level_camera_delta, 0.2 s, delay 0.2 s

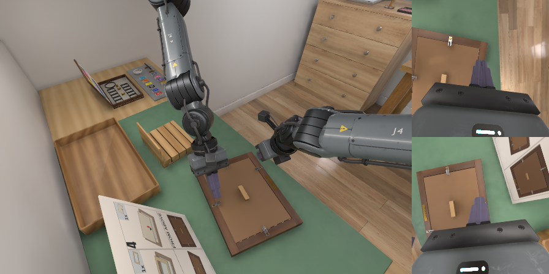R 14 526 298, 20 85 -49, -92 -1 -38, 0. L 166 526 429, -18 88 43, 92 0 38, 0. Base. Camera 618, -2 72 70, 100 2 0

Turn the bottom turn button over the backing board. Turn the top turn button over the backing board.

R484426541500500499553 L515424464501500500569 B500500500
